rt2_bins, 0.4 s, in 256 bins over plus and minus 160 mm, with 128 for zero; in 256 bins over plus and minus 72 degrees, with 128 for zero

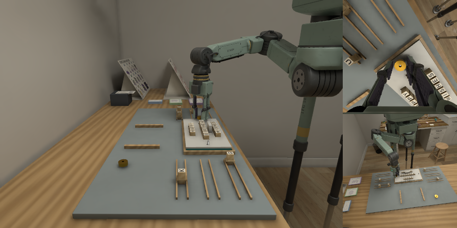R 525 -254 61, 0 0 -100, -63 78 0, 34. Base. Camera 811 582 340, -18 -94 -30, -98 19 -2

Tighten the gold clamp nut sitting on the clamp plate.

0 128 128 128 128 128 188 184 128 128 128
